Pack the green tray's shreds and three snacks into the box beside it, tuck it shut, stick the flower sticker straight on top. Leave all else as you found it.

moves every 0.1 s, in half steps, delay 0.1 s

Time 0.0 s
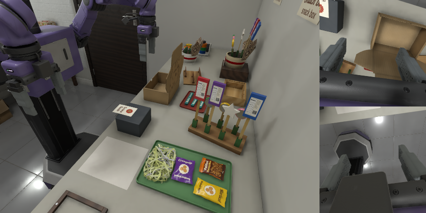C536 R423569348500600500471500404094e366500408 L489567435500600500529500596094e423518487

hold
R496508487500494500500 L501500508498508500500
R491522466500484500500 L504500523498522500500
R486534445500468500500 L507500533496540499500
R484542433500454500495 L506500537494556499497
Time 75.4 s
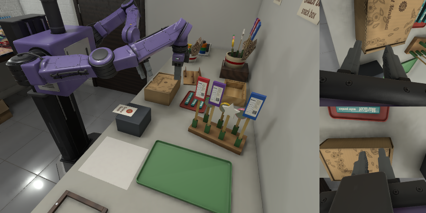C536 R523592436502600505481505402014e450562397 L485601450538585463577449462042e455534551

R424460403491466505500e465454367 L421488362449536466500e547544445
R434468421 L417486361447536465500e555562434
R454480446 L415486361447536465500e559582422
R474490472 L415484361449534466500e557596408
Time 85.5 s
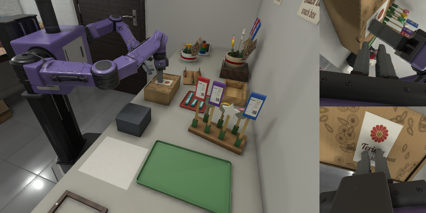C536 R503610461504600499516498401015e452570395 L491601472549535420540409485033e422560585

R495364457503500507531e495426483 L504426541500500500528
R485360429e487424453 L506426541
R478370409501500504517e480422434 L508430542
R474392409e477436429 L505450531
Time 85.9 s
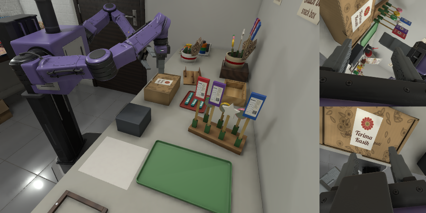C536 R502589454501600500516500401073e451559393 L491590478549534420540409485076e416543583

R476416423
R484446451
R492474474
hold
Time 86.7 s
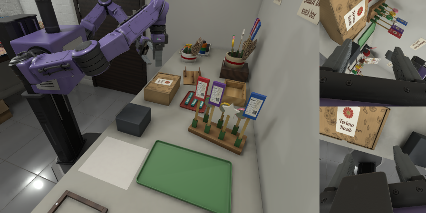C536 R499576441500600500516500401075e447549382 L492585481549535420540409485076e411533581

hold
hold
hold
hold
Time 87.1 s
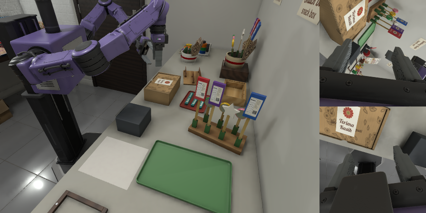C536 R499576442500600500516500401075e447549382 L492585481549535420540409485076e411533581

done
